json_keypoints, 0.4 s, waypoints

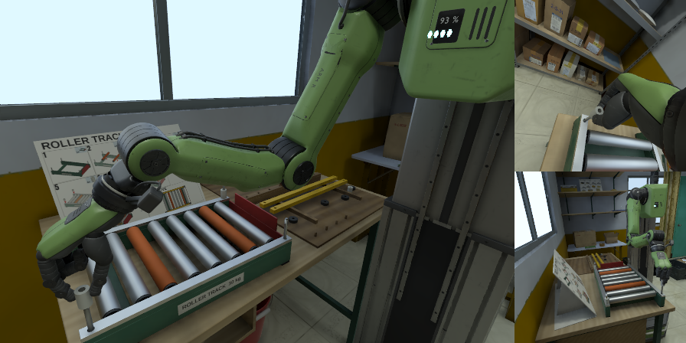R 579 -243 144, 0 0 -100, 97 -26 0, 5, tips 16 34 124, 15 61 125, 7 45 63, -10 43 56. Base. Camera 580 145 445, -59 -73 -34, -79 62 4
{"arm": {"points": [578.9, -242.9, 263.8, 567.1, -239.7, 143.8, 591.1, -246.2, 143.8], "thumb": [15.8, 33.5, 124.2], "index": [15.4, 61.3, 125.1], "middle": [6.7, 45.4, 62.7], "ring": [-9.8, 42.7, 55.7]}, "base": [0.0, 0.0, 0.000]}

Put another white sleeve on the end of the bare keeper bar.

{"arm": {"points": [578.8, -242.4, 242.1, 569.5, -239.9, 122.1, 588.7, -245.5, 122.1], "thumb": [16.2, 43.6, 121.4], "index": [16.7, 51.0, 121.9], "middle": [6.6, 44.6, 63.5]}}
